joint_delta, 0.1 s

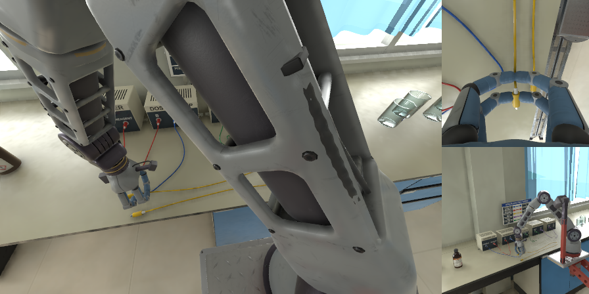R joints -55 32 115 0 37 -132, 574 388 42, -4 -7 -100, -99 -11 5, 0, tips 19 -6 132, 18 6 132, -18 12 129, -18 -11 130. Torso joints 370. Base. Head -9 49. Camera 303 178 538, 65 -10 -75, -15 -99 0

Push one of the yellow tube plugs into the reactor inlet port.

R492469505476512528500t500526474i500464460m500467469r500534469 B500500500
